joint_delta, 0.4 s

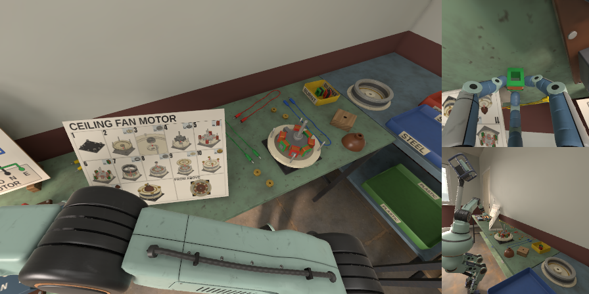R joints -63 56 56 -41 75 57, 370 516 37, 39 -32 -86, 88 41 25, 29, tips 0 -24 147, 20 13 147, -17 10 146. Torso joints 163. Base. Head -25 55. Camera 46 180 623, 52 -24 -82, -42 -91 0

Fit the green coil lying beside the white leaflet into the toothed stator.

R500500500500500500483t500507498i490489496m501499500 B500500500 E499500
